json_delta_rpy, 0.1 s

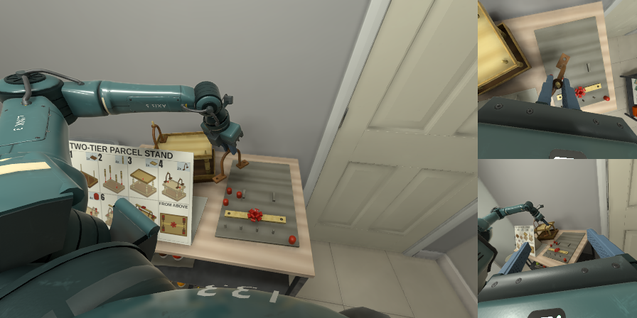R 343 -233 1201, 45 89 -7, 88 -45 -12, 110. L 475 337 1050, 37 0 -93, 0 -100 1, 18. Base. Head 34 40. Camera 99 48 1410, 63 43 -65, 56 -83 0

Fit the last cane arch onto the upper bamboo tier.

{"left": {"position": {"x": 2.0, "y": 13.1, "z": 5.2}, "rotation": {"roll": 0.1, "pitch": 0.1, "yaw": 4.1}, "grip": 0.00}}
